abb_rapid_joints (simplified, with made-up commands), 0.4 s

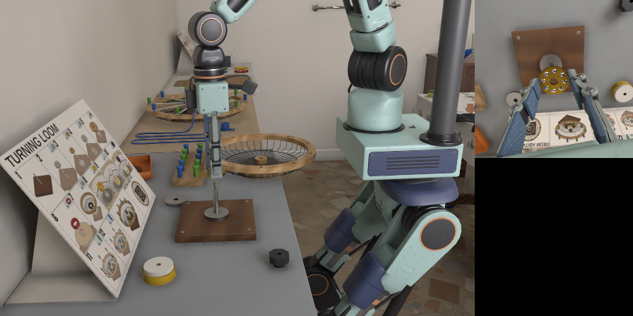R joints -42 21 -21 112 10 48 6, 428 184 145, 1 0 -100, -18 98 0, 48. Torso joints 334. Base. Camera 384 1102 487, -1 -94 -34, -100 2 -3
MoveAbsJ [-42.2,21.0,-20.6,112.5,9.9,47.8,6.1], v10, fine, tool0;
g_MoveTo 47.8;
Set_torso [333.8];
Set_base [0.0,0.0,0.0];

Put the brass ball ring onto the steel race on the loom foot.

MoveAbsJ [-41.4,21.6,-20.5,113.6,10.0,46.3,5.2], v40, fine, tool0;
g_MoveTo 38.2;
